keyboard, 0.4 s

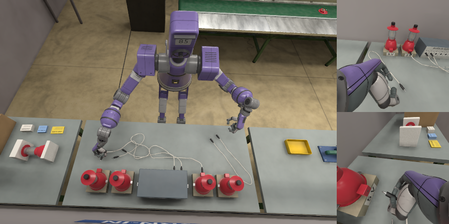R -414 1201 288, 28 80 -53, -93 37 7, 1, tips 18 35 107, 18 56 108, 6 45 63, -10 44 56. L 440 1080 478, -60 79 10, -18 -25 95, 11, tips 17 -28 106, 17 -65 108, 6 -43 75, -10 -40 66. Base. Camera 1254, 3 88 48, 100 -3 0

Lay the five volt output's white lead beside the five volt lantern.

R> a1 f4 w20 k1 j6 x1 middle 0 0 1 ring 0 -1 1
